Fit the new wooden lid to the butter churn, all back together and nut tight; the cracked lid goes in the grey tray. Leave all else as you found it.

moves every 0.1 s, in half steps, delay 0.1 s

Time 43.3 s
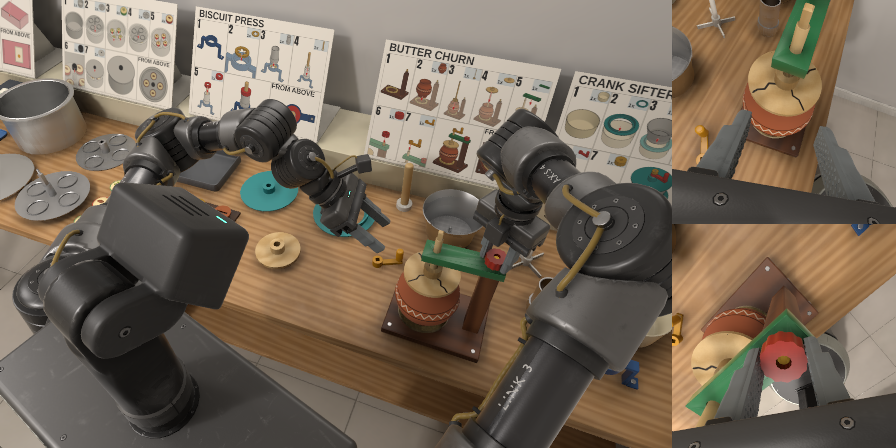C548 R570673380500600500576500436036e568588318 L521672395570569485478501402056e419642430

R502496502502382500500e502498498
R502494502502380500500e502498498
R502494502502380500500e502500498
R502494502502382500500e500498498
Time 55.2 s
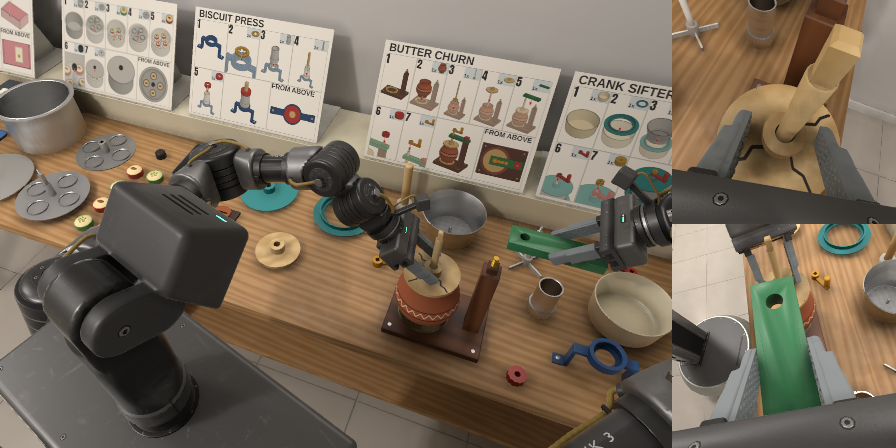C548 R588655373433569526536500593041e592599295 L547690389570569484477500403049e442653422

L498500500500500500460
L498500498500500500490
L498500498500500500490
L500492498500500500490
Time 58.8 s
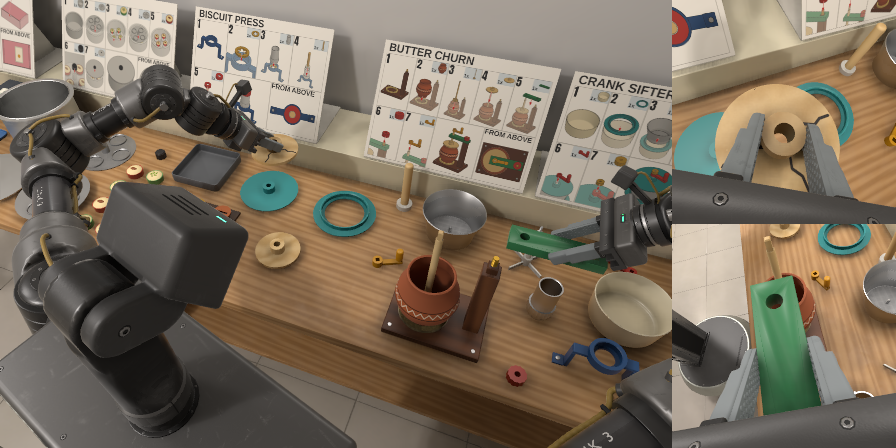C548 R588654373433569526536500593041e592599295 L458678474558569543560500420035e362642418

L406546564500476500500
L406548564500476500500
L404550564500476500500
L402550562502476500500
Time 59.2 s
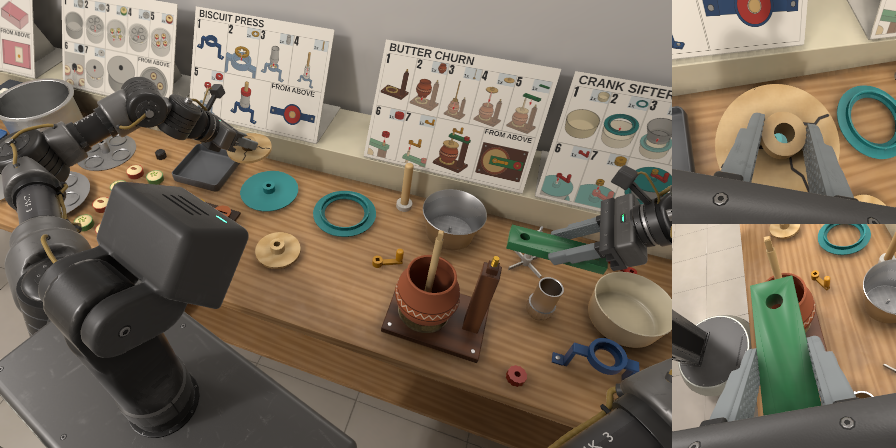C548 R588654373433569526536500593041e592599295 L442686486551569551571499429035e356643415

L404550560502476500500
L403552558500476500500
L405554558500476500500
L405558558500474500500
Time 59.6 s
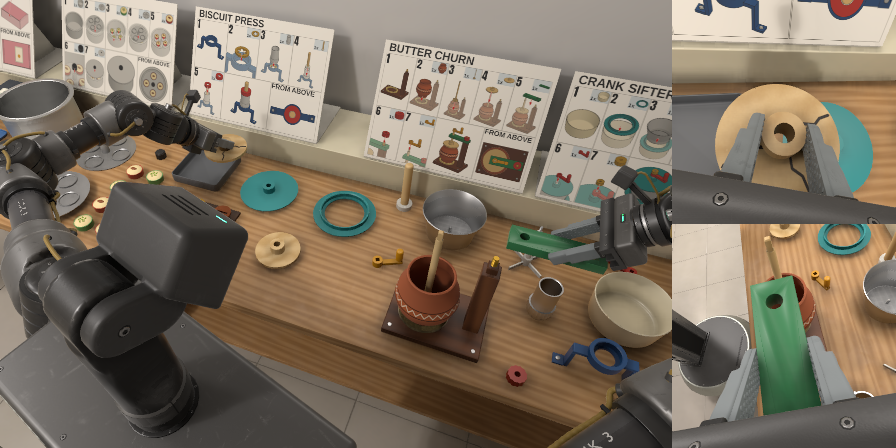C548 R588654373433569526536500593041e592599295 L423696498543569558581499442035e352645412

L407562556502474502500
L419562551502478502500
L438558542500482500500
L462542528500486500500
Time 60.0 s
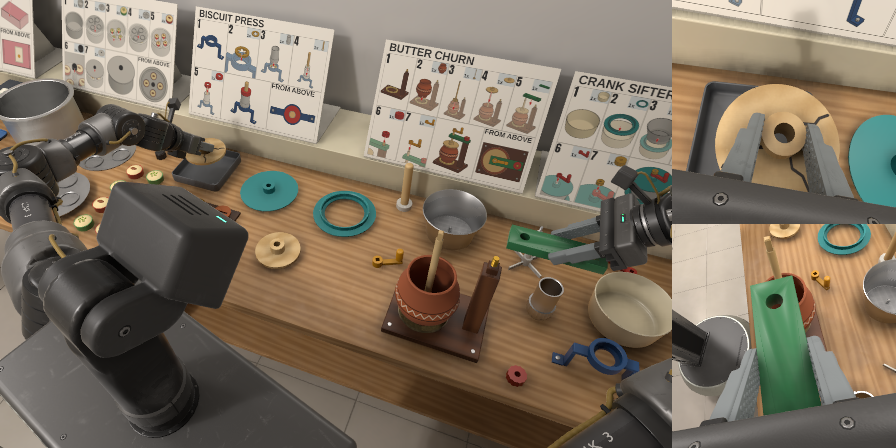C548 R588654373433569526536500593041e592599295 L403710511531569565590500457035e353650412

L485520513
hold
hold
hold
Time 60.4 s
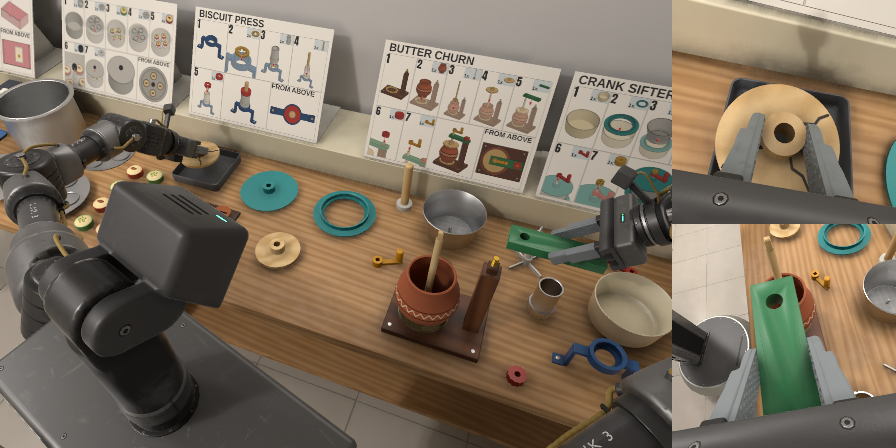C548 R588655373433569526536500593041e592599295 L400714514528569567592500461035e354651413

hold
L500500500
L506506500e504498504
L518520497e508506503
L522536497e512512505
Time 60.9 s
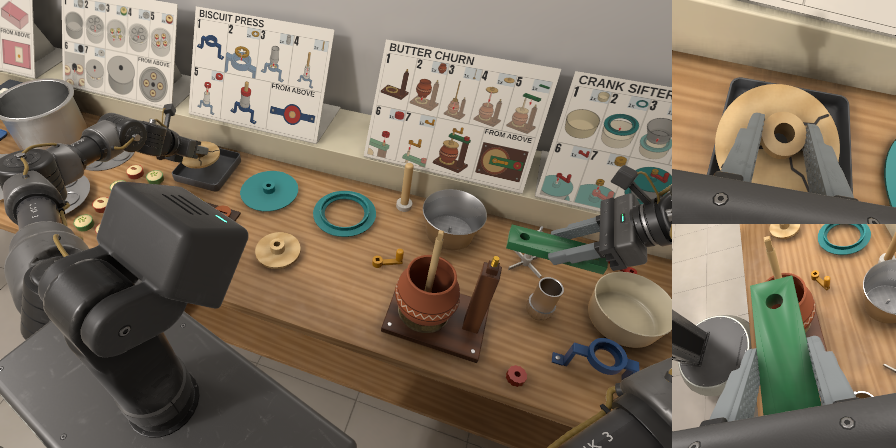C548 R588654373433569526536500593041e592599295 L401715514528569567592500461035e355652413

L514550497
L504548500
L500538500
L498522498
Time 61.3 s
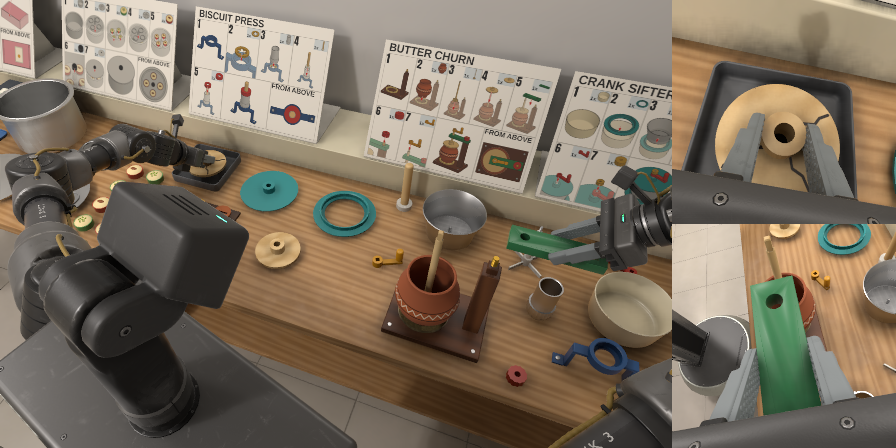C548 R588655373433569526536500593041e592599295 L403723513528569567592500461035e357655414

hold
L500504498500500500500
hold
hold
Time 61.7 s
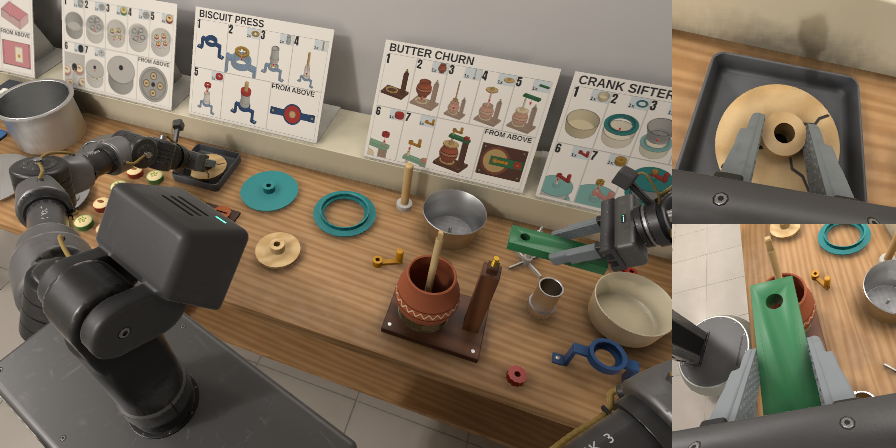C548 R588654373433569526536500593041e592599295 L403725513528569567592500461035e358656414

L500500500
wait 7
L500500500500500500521
hold
hold
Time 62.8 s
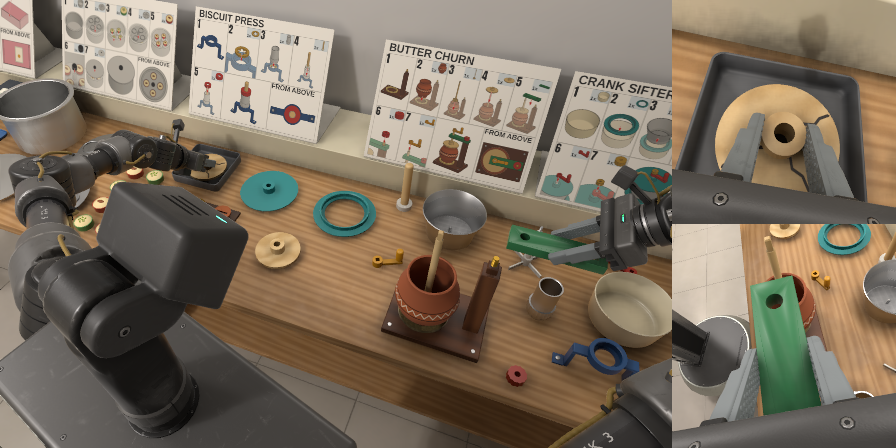C548 R588654373433569526536500593041e592599295 L403725513528569567592500461040e358656414

hold
L500494496
L495478484
L494458470500502500500
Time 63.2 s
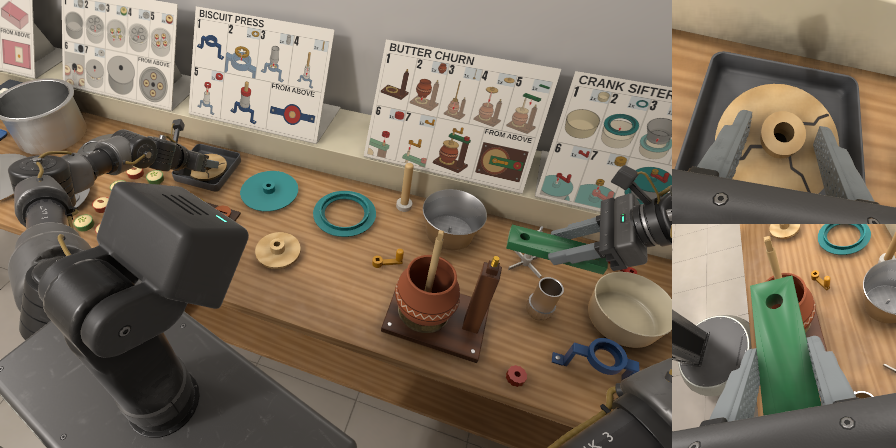C548 R588655373433569526536500593041e592599295 L403724512528569567592500461056e356655413

L515446453500514500500
L548444437500524500500
L576460427498532500500
L591478422498536500500
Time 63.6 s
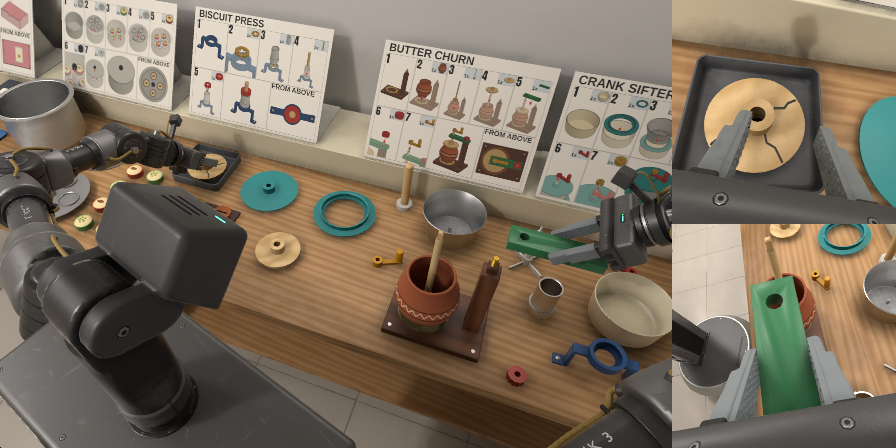C548 R588654373433569526536500593041e592599295 L408715503535569564588500452056e350650410

L597494416498538500500
L593500410500538500500
L584504403500536500500
L580504397500538500500
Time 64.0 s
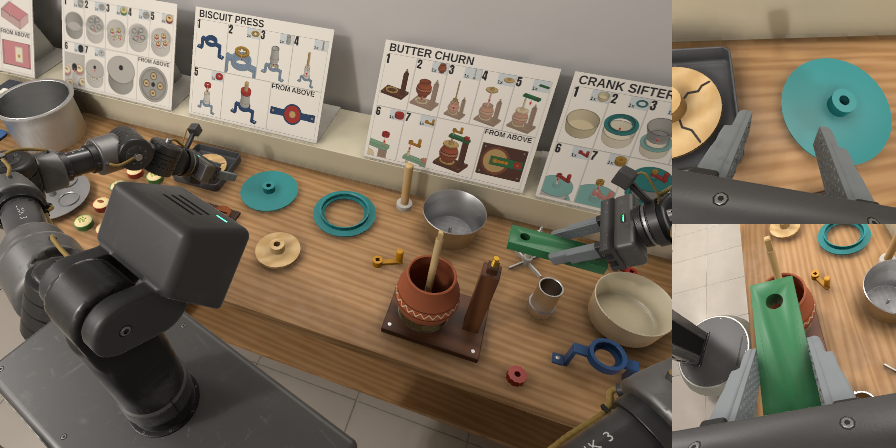C548 R588655373433569526536500593041e592599295 L426713486549569553573501432056e348648408

L574506393498538500500
L567508392498538500500
L561508388498536500500
L557508386498536500500
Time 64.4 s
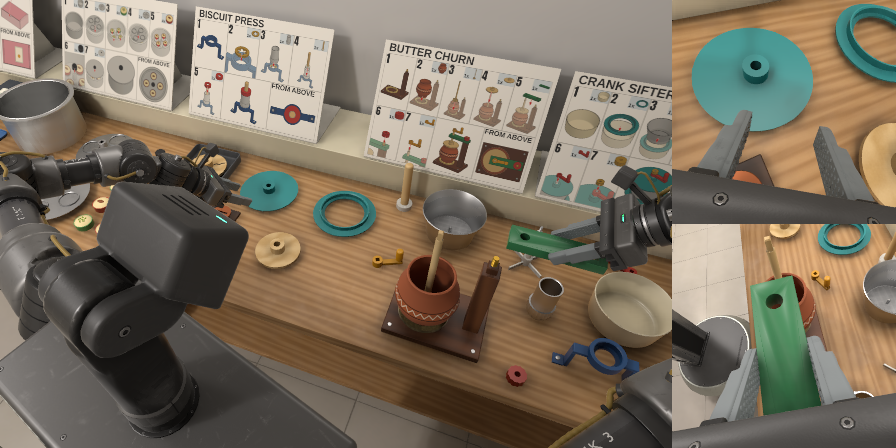C548 R588655373433569526536500593041e592599295 L439715465560570539554501416056e346648407

L555506382498536500500
L553504388500536500500
L548502405500530498500
L540502427498524498500
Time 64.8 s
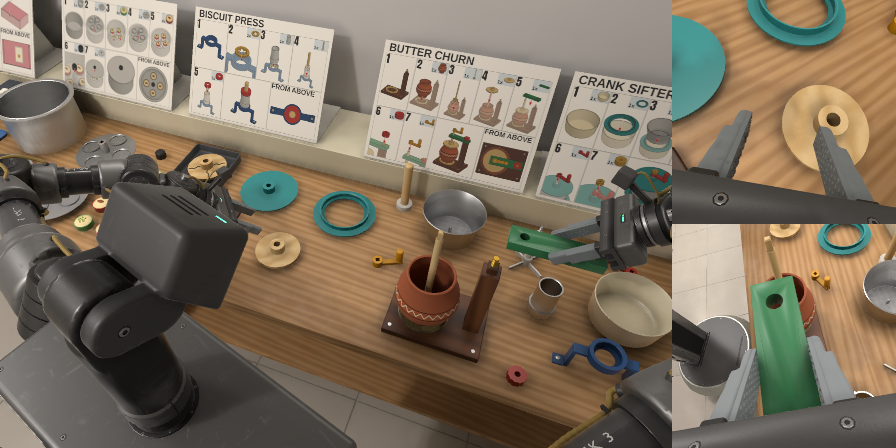C548 R588654373433569526536500593041e592599295 L449715442567570524533501406056e345649406

L523500458498514500500e511498509
Le506498506
hold
hold
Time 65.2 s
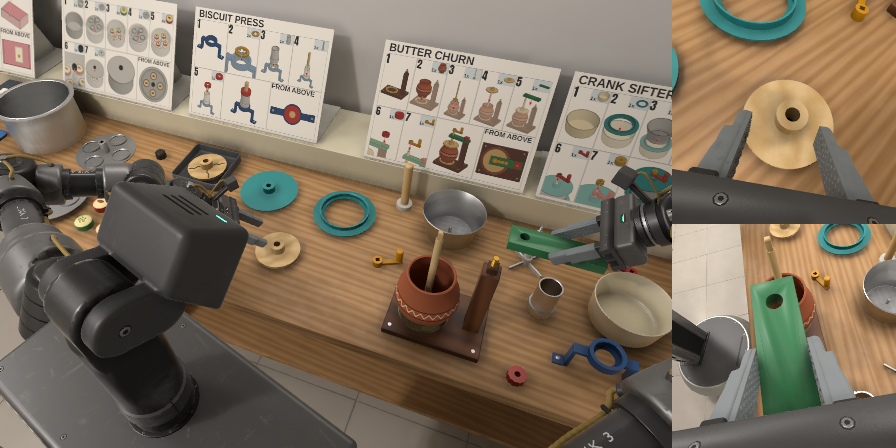C548 R588655373433569526536500593041e592599295 L453716435569570518525500403056e347649407

L502502500
L514516497
L526530496
L534538496
